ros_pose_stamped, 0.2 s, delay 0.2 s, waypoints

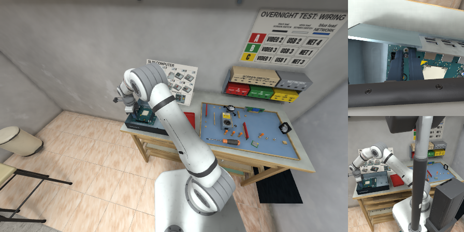R 573 355 897, -1 0 -100, 100 -10 -1, 8. Base. Camera 0 141 1536, 64 -8 -76, -12 -99 0
pose: {position: {x: 0.5728, y: 0.3549, z: 0.8973}, orientation: {x: -0.740, y: -0.672, z: 0.002, w: 0.003}}
gripper: {position: 0.0080}
base: {forward: 0.0000, left: 0.0000, turn_left: 0.000}

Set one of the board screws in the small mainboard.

pose: {position: {x: 0.5727, y: 0.3542, z: 0.8977}, orientation: {x: -0.741, y: -0.672, z: 0.002, w: 0.003}}
gripper: {position: 0.0000}
base: {forward: 0.0009, left: 0.0000, turn_left: 0.000}
